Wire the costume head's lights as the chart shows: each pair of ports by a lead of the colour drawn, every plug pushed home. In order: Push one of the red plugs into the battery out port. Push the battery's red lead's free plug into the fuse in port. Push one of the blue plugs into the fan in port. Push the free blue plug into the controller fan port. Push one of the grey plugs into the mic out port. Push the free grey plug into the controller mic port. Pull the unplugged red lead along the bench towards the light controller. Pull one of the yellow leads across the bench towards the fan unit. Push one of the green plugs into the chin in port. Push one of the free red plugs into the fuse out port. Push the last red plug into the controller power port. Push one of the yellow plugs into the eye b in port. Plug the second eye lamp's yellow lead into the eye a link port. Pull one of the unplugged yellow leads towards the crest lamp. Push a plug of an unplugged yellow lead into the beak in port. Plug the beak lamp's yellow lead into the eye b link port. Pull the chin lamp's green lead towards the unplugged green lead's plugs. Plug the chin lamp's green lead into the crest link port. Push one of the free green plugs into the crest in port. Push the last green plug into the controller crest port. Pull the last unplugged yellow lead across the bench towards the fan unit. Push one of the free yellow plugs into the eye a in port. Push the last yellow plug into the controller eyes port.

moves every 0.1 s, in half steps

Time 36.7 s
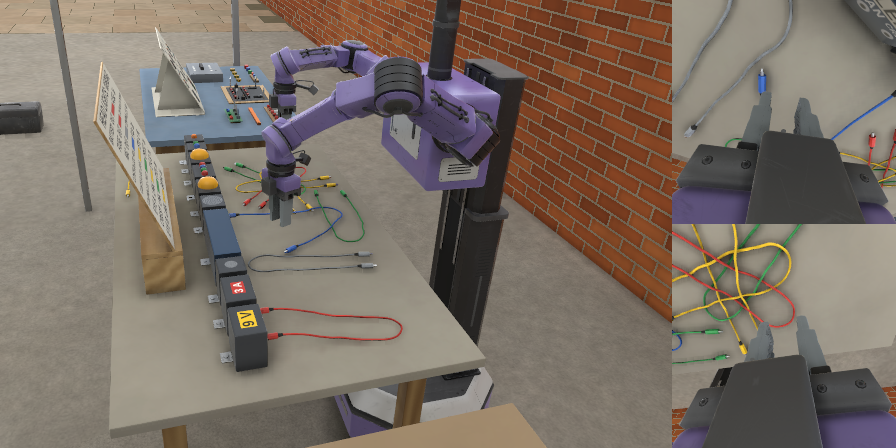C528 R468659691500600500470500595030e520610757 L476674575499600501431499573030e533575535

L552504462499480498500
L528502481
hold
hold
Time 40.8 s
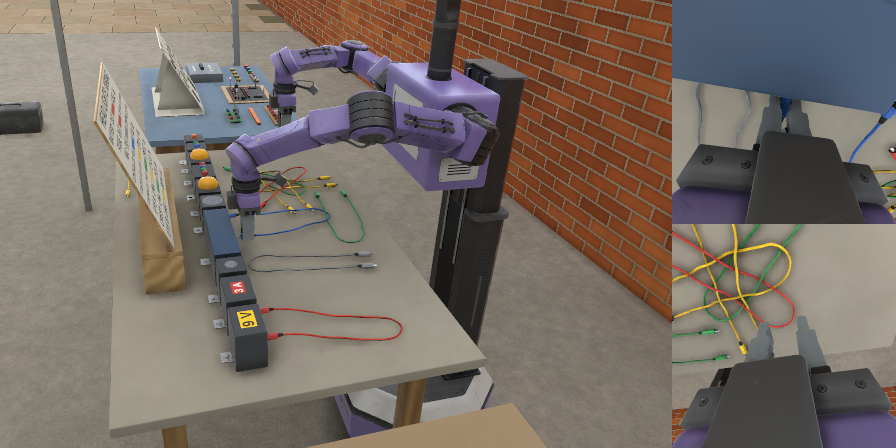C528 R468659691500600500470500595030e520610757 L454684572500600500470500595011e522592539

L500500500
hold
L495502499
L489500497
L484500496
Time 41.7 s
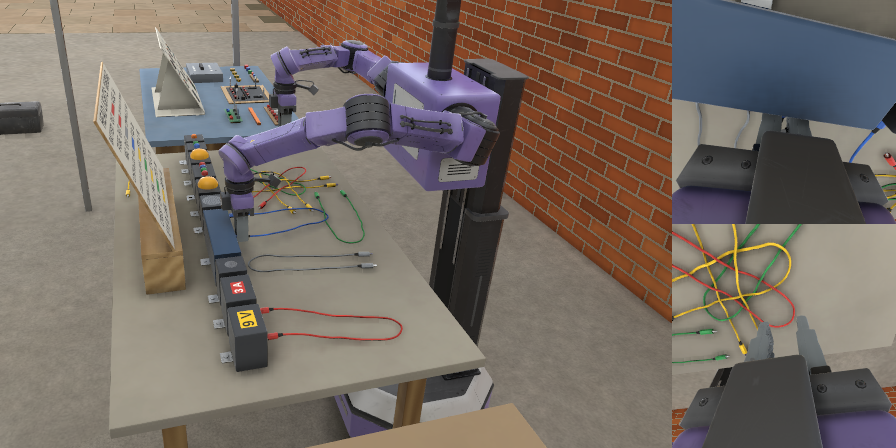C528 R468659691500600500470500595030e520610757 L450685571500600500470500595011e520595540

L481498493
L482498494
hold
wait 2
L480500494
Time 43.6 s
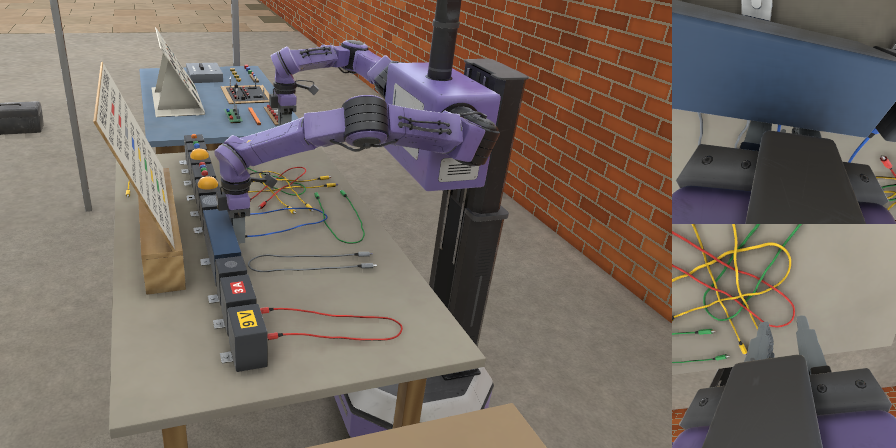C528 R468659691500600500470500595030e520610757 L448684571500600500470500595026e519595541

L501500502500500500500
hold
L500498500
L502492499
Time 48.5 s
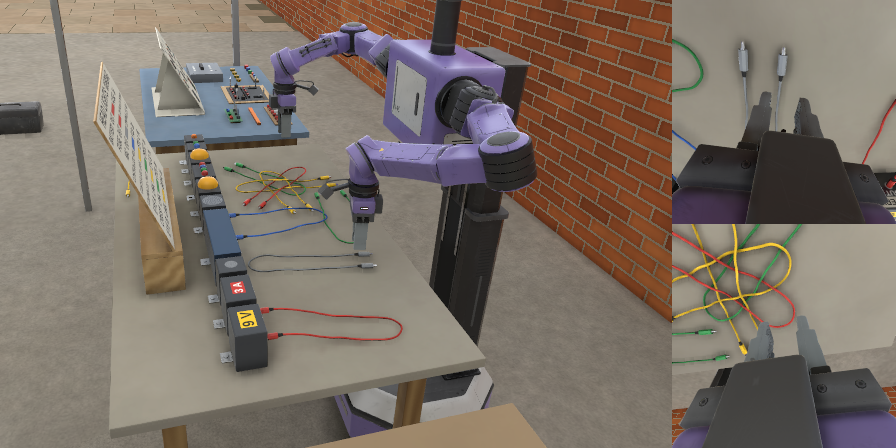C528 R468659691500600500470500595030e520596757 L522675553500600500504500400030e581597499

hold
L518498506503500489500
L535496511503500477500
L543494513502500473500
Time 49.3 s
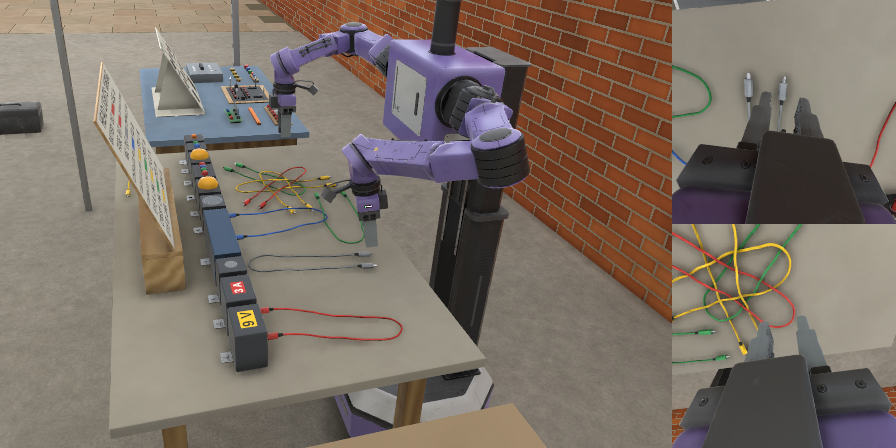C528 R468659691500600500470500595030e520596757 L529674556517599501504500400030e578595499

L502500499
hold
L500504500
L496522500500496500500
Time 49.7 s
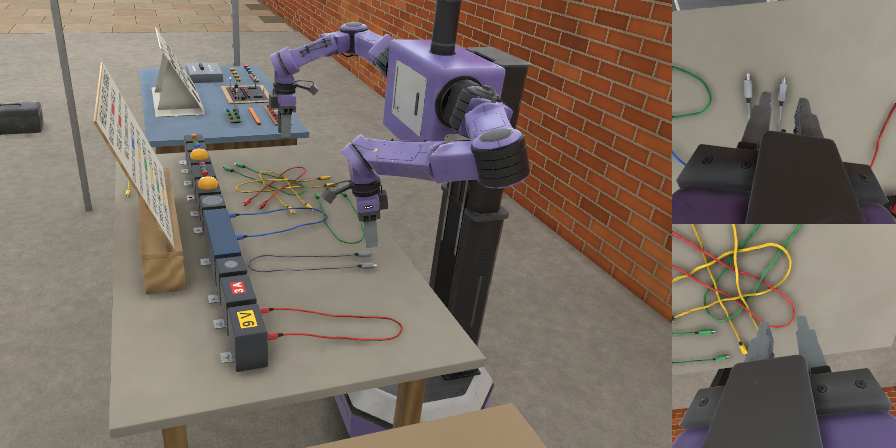C528 R468659691500600500470500595030e520596757 L529674555517599501504500400030e578596499

L493544500499490498500
L490564499499488498500
L487574498500490500500
L490566499
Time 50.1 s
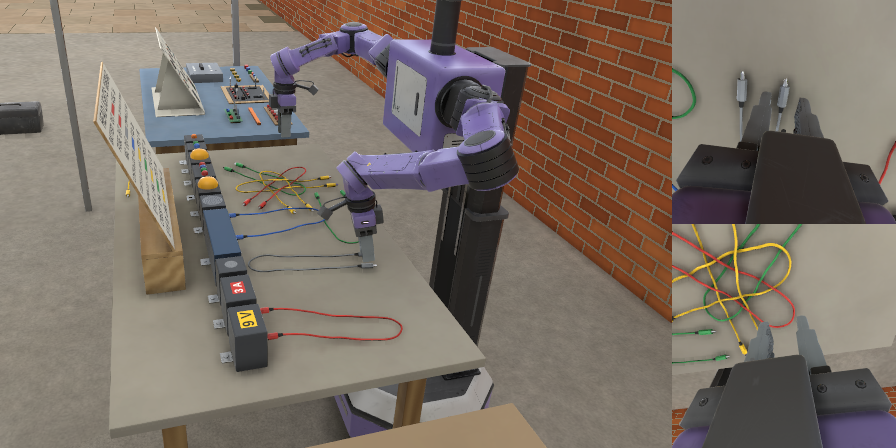C528 R468659691500600500470500595030e520596757 L528685555518598502510500401030e572597500

L496552500499496503500
L500532500
L502518499
L500506500500500500500
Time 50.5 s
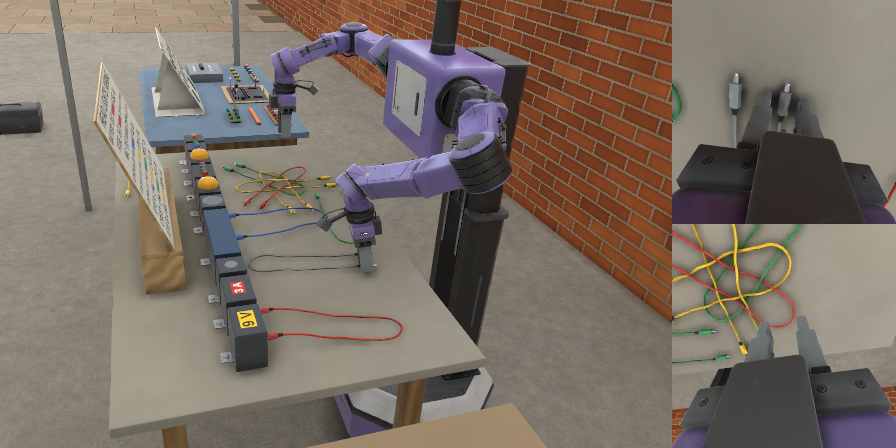C528 R468659691500600500470500595030e520596757 L527691555517599502511500401030e569599500

L500502500500500500470
hold
hold
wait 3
L500494500
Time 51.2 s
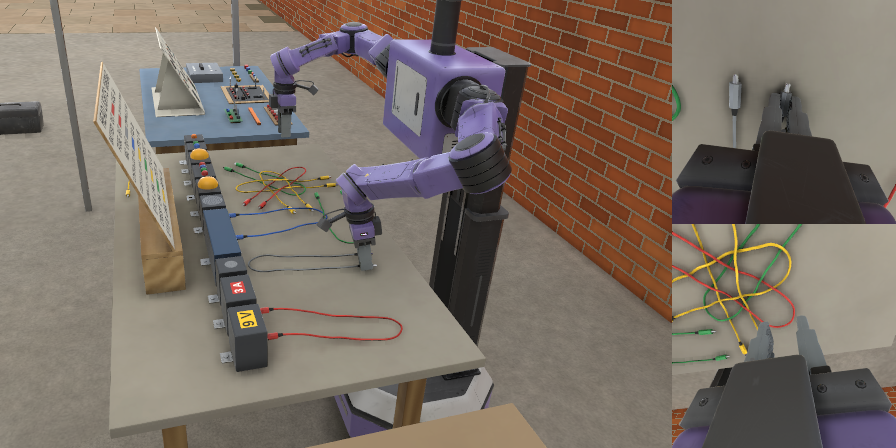C528 R468659691500600500470500595030e520596757 L527691555517599502511500401011e569599500

L500470500e515498498
L497442499500498500500
L491420496500482500500
L479414492500460500500
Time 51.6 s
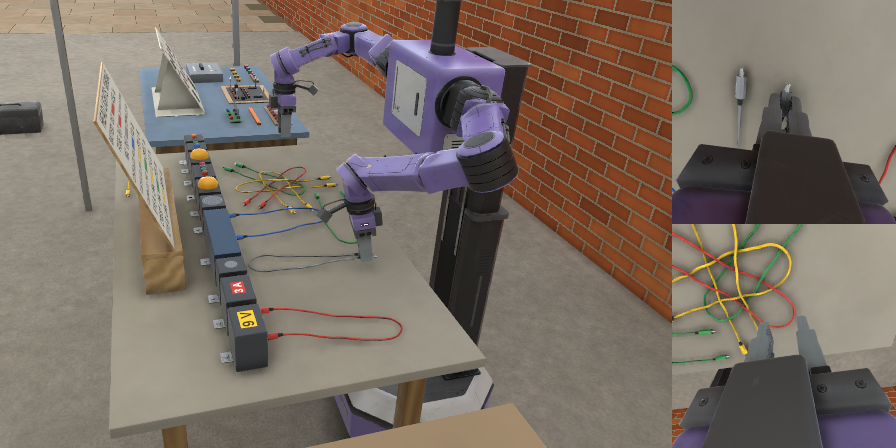C528 R468659691500600500470500595030e520596757 L527683555517599502514500401011e573597499

L464438482500430500500
L449468477501410497500
L441490473502396499500
L438498472500392500500
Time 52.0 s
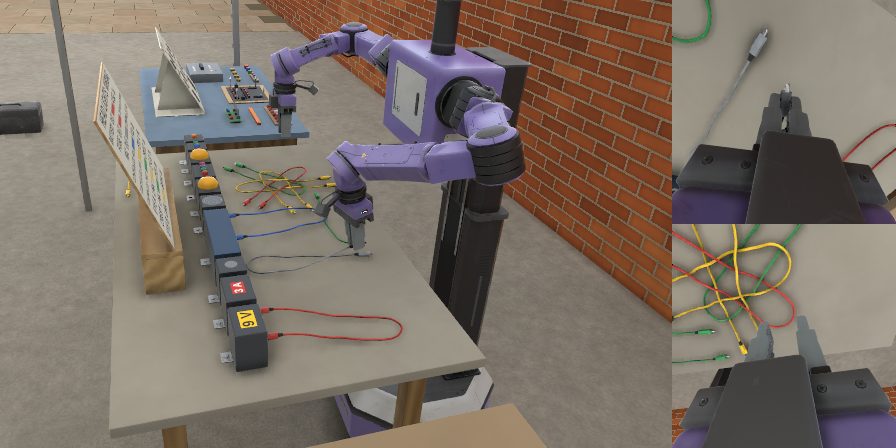C528 R468659691500600500470500595030e520596757 L519675552514598510559500419011e575594499

L437500470498390501500e502502499
L437500470500390500500
L437500470500390500500
L437500470500390500500
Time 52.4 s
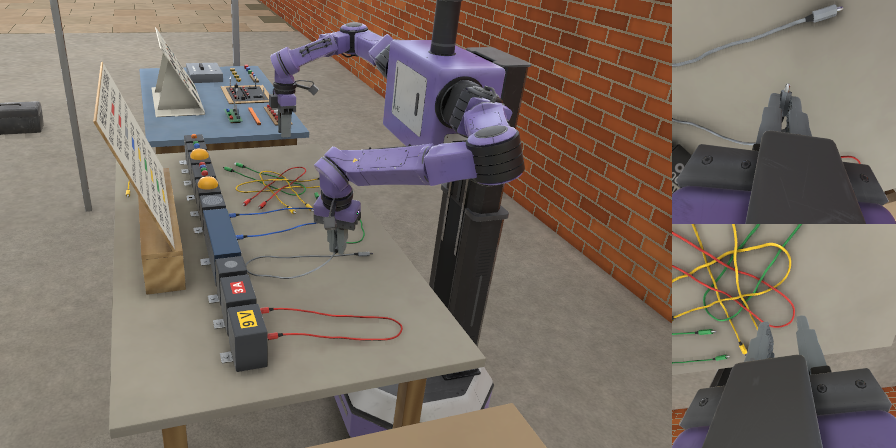C528 R468659691500600500470500595030e520596757 L508675547505598517596499473011e575594499

L436500469498390501500
L438500467498390501500
L437498466498390501500e487496501
L439500465500390500500
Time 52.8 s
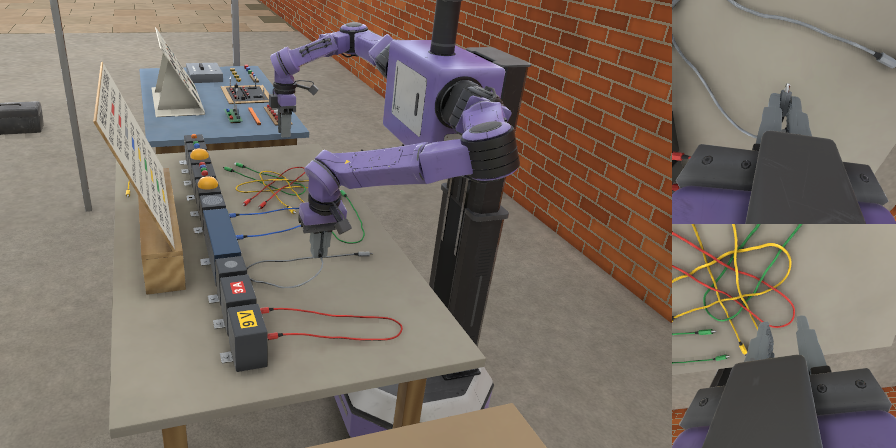C528 R468659691500600500470500595030e520596757 L497675541494599516592500539011e572593500

L437500466500390500500
L437498466499390503500
L439498465499390503500
L440500464498390501500e458486512
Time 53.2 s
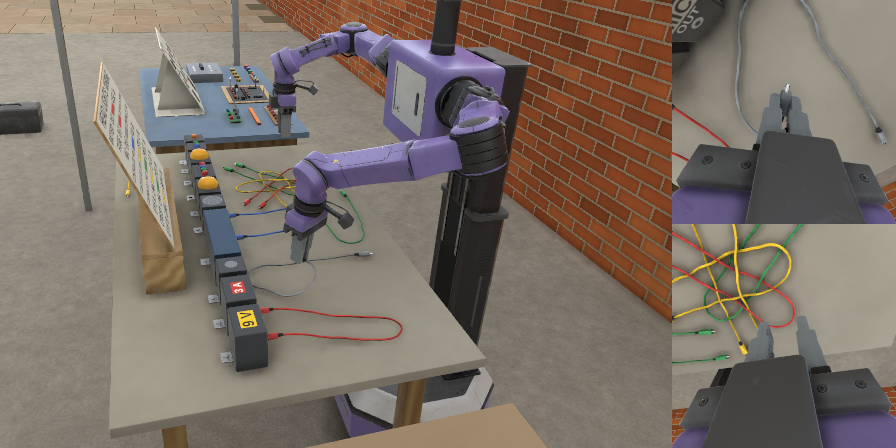C528 R468659691500600500470500595030e520596757 L486675535485599508548500588011e567590501

L440500464500392500500
L441504465500396500500
L443520467500412500500
L443536472498432501500
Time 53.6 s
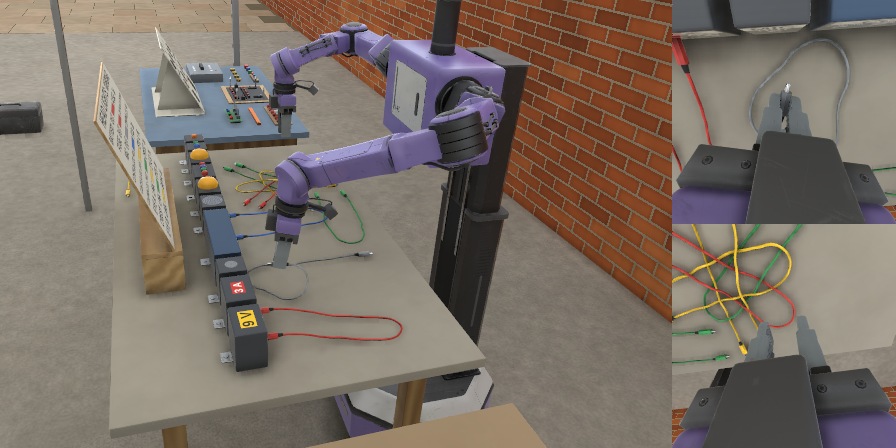C528 R468659691500600500470500595030e520596757 L477676529483599499494500600011e557588504

L454544479498460501500e445516522
L466542486499480503500
L481528493
hold
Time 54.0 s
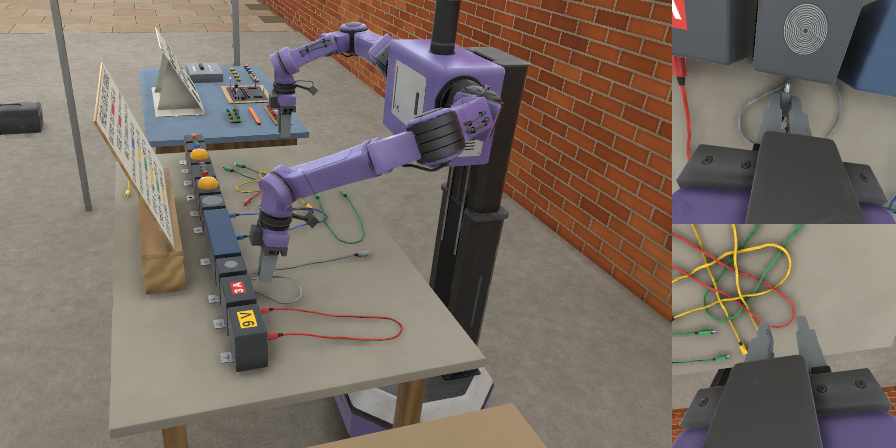C528 R468659691500600500470500595030e520596757 L469683526484599495470500595011e549590507

hold
L500500500
hold
hold
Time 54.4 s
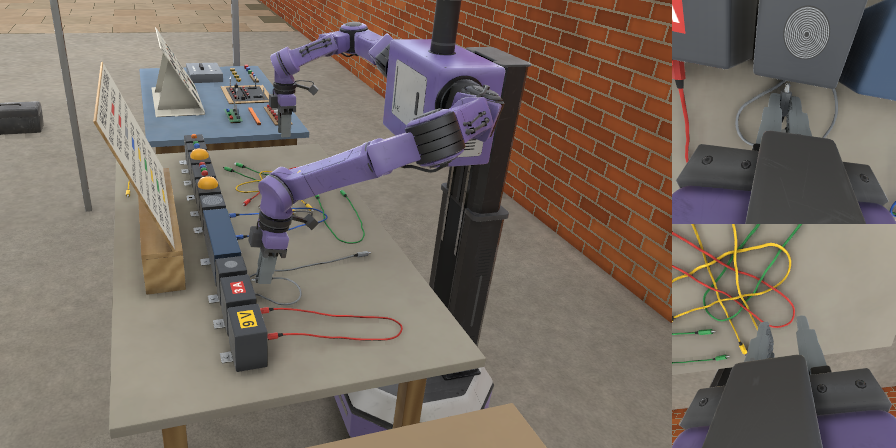C528 R468659691500600500470500595030e520596757 L469684525483598495470500595011e549591508

L495500499501500495500
L489498497502500492500
L484498496
L482500494
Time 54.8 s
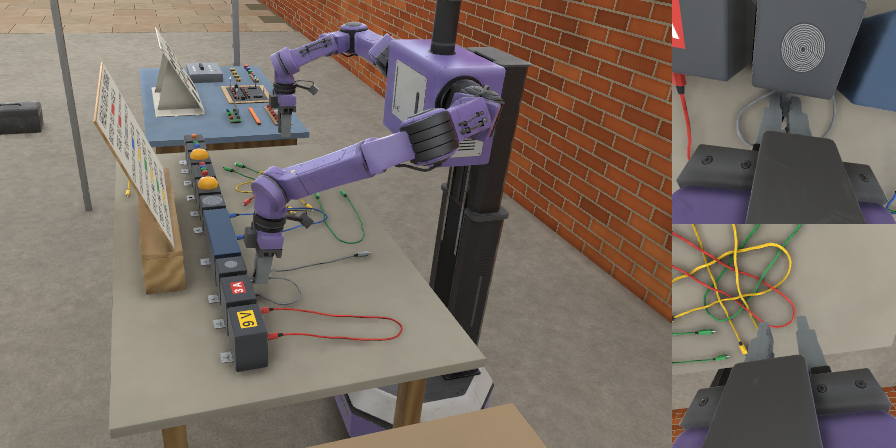C528 R468659691500600500470500595030e520596757 L467684525487599495470500595011e547591509

L482500494
L484500493
L482500494
R500500500 L480500494
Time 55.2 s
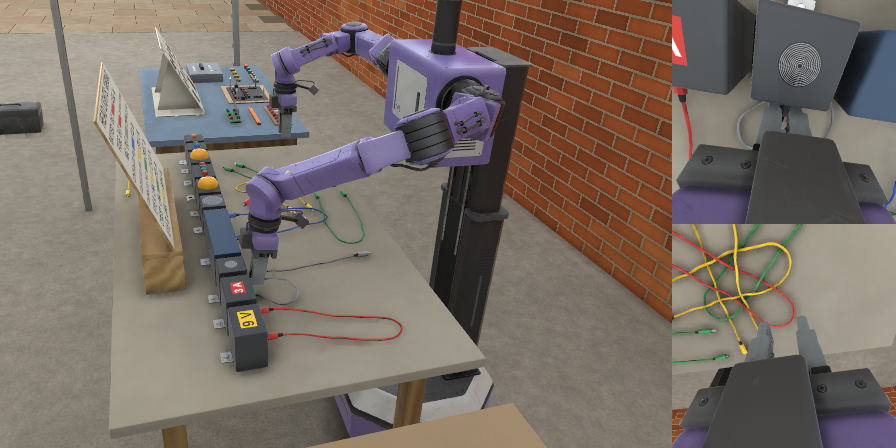C528 R468659691499600500470500595030e520596757 L465684524487599496470500595011e544591510

hold
hold
hold
L481500493
L477500493
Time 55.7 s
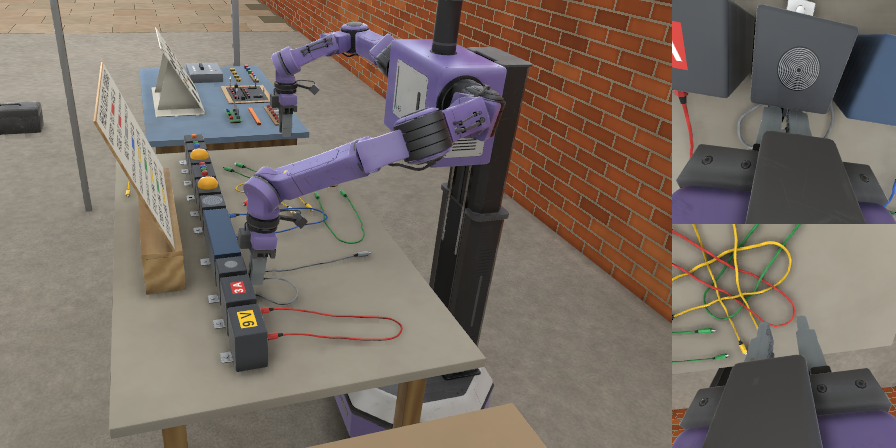C528 R469658691499600500470500595030e520596757 L464684524488599496470500595011e543591511

L476500491
hold
L482500494
hold
hold
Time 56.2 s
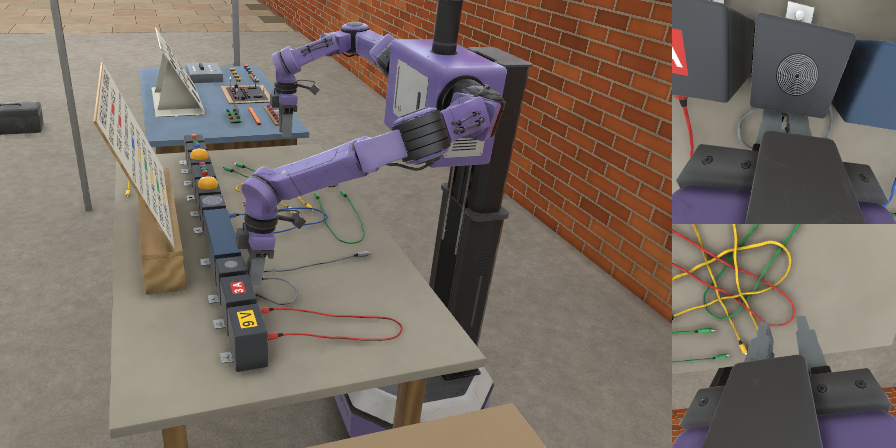C528 R469658691499600500470500595030e520596757 L463684524489599496470501595011e542592511

L480500494
hold
hold
hold
L488500496
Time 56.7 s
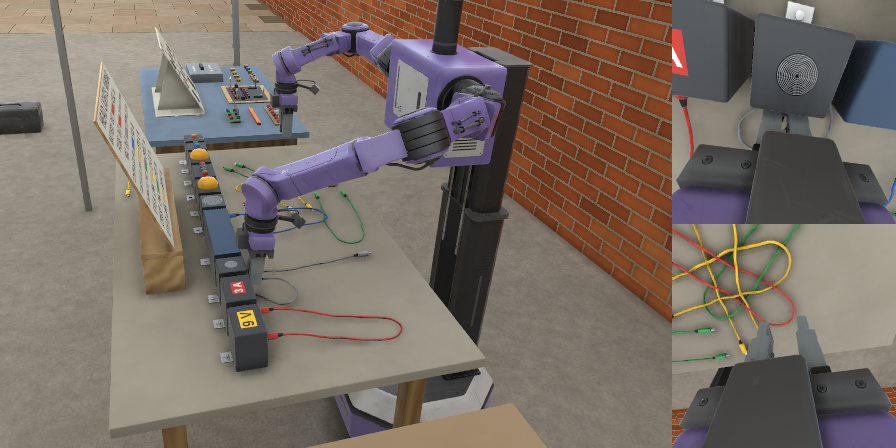C528 R469658691499600500470500595030e520596757 L463684524489599496470501595011e542592512

L495500499500500504516
hold
L497502499
hold
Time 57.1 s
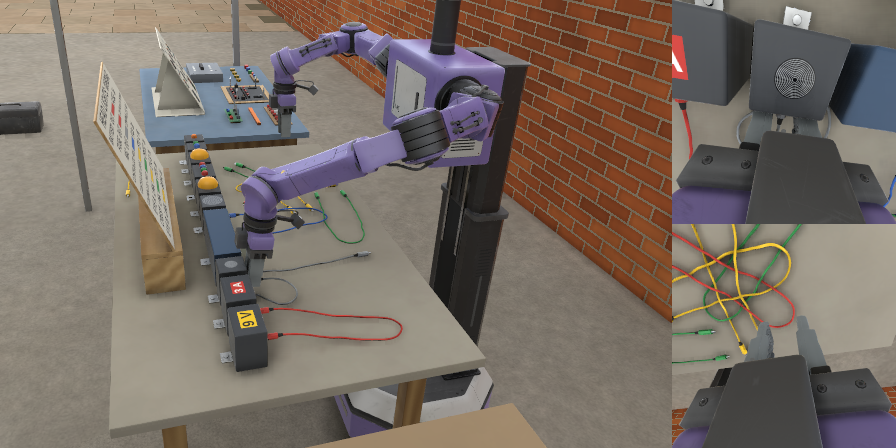C528 R468659691500600500470500595030e520596757 L462684524487599496470500595027e543591511

hold
L502496499
R499500498 L503490501
L511466503500502500500
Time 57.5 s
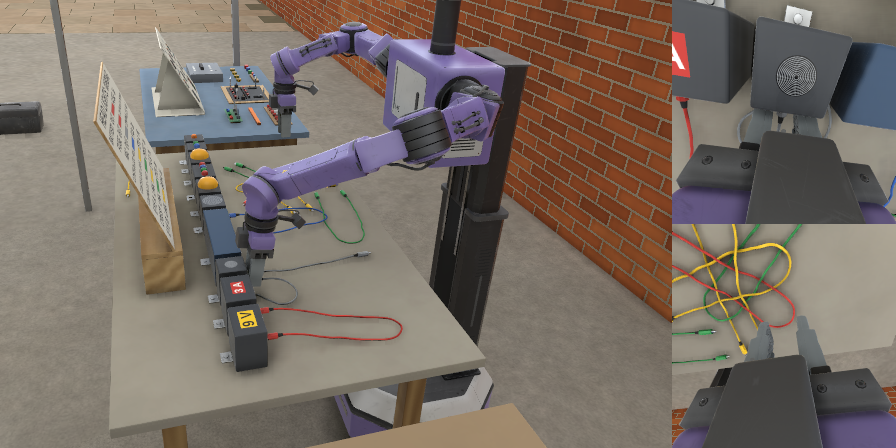C528 R468659691500600500470500595030e520596757 L463683524487599496470500595027e544591511

R501500502 L522444510500510500500e532480483
L541438524500536500500e552484473
L556452538500566500500
L564474548500590500500
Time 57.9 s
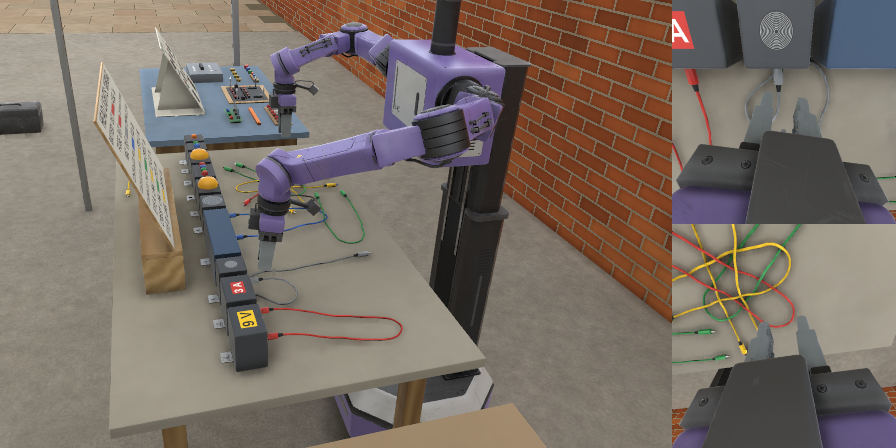C528 R468659691500600500470500595030e520596757 L470673528486599499495500600027e551588507

L566490551500600500500
R499500498 L567498553500606500500
L568500554501606502500e545520482
L568500554503608501500e546520484
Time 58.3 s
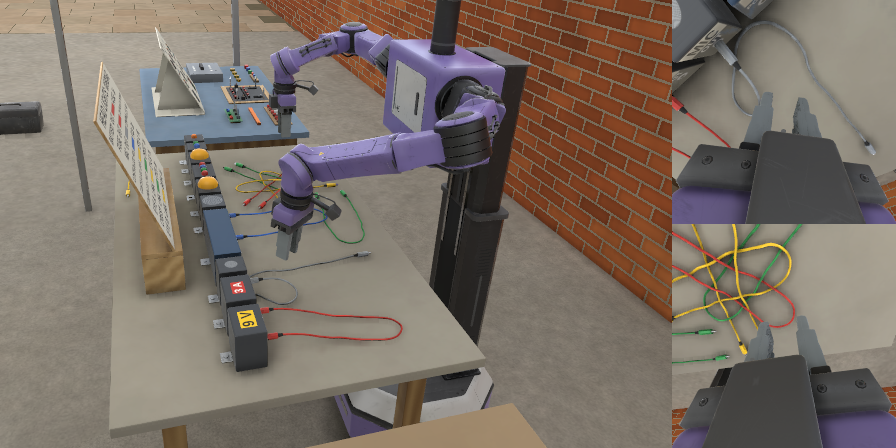C528 R468659691500600500470500595030e520596757 L482673537487599508555500584027e561589503

L570502553502606499500e535516488
L569504552502606499500e531512490
L569502552502606499503e522512494
L571502551502608499500
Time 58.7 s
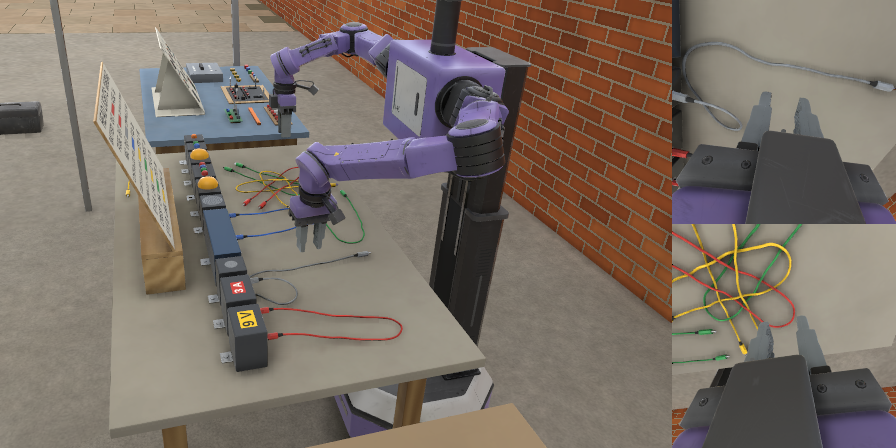C528 R468659691500600500470500595030e520596757 L494673547495599515594500534030e567592501

L571500551502608499500
L572502550502606499500
L571502548502606499500
L570502546502606499500e502508499
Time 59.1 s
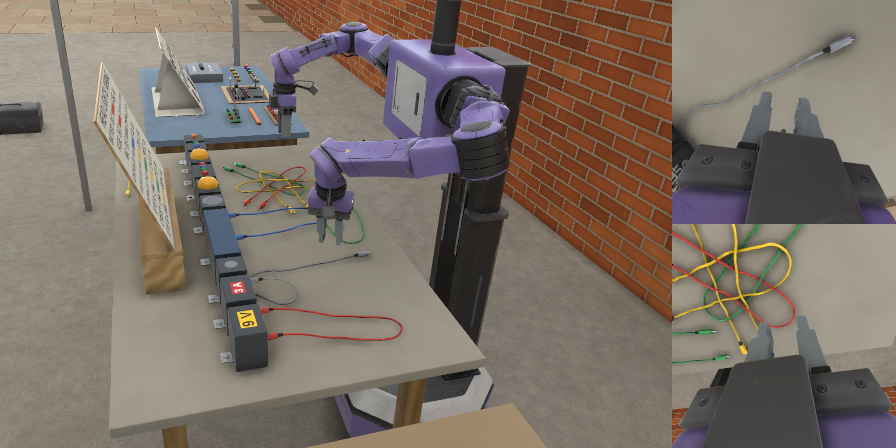C528 R468659691500600500470500595030e520596757 L507673555505599515595500470030e569593500

L569502547502606499500e494506501
L569502547502606499500e489510502
L568500546502606499500
L565500542502600499500
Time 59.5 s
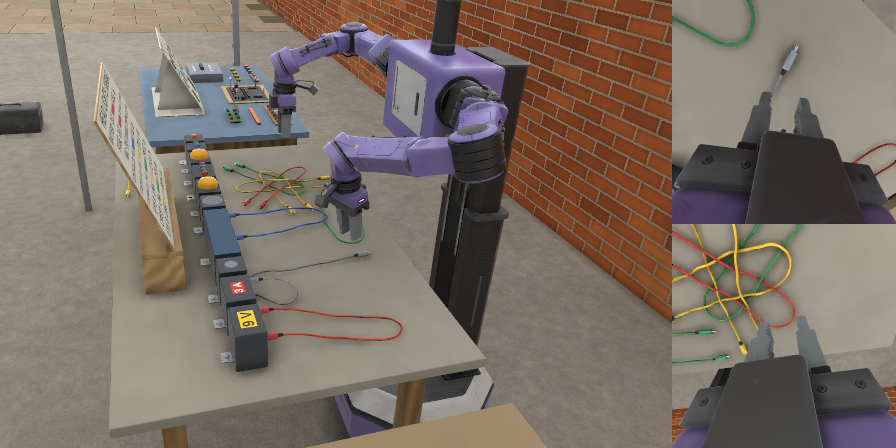C528 R468659691500600500470500595030e520596757 L517674562513599510564500423030e567594501

L559502539502592499500
L546502530501572497500
L532500522501550497500
L518500510500526500500
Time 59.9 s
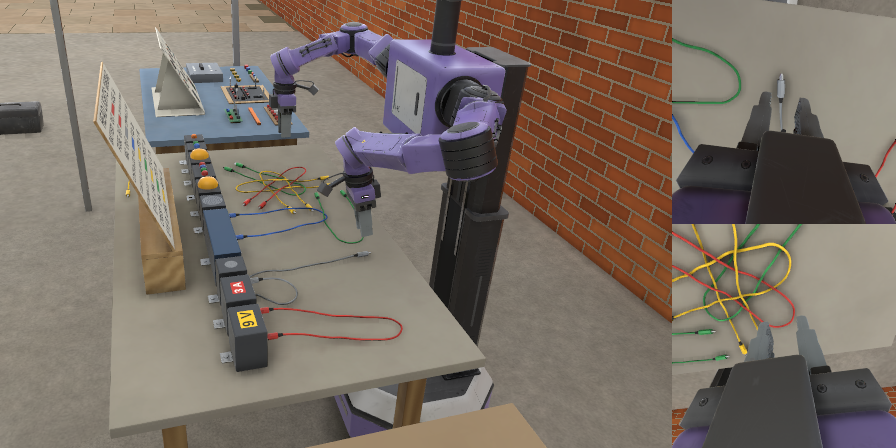C528 R468659691500600500470500595030e520596757 L526674568517598503520500402030e564594502

L508500505500510500500
L503500501
hold
hold
L496520500500490500500
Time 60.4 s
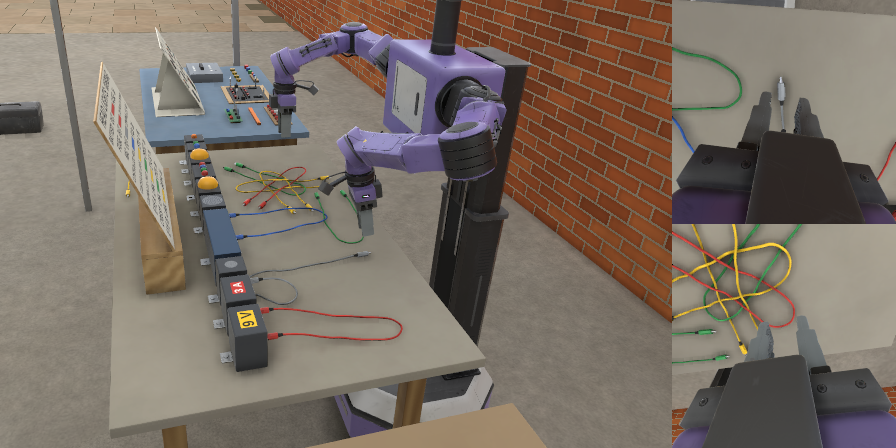C528 R468659691500600500470500595030e520596757 L527674569517598503517500401030e563594502

L493540500500480500500
Re500500500 L490564499500472500500e489530502
L489576497501472502500
L492570498501480502500
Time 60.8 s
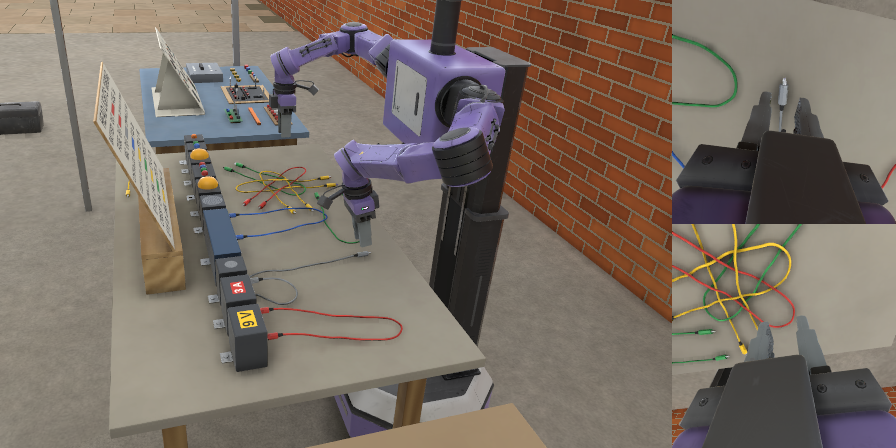C528 R468659691500600500470500595030e520596757 L525683569517598505531500405030e561598502

L497554499
L500532500
L500518500
L500508500
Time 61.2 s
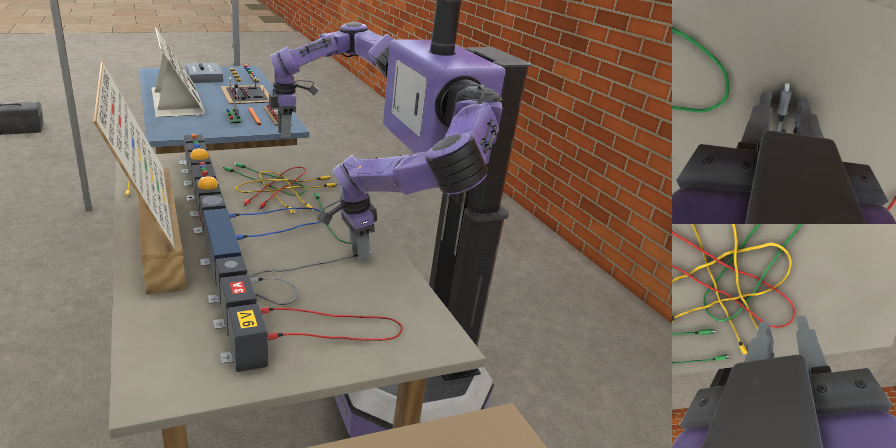C528 R468659691500600500470500595030e520596757 L525691568516598506535500406030e560601503

L500504500500500500470
hold
hold
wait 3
L500494500
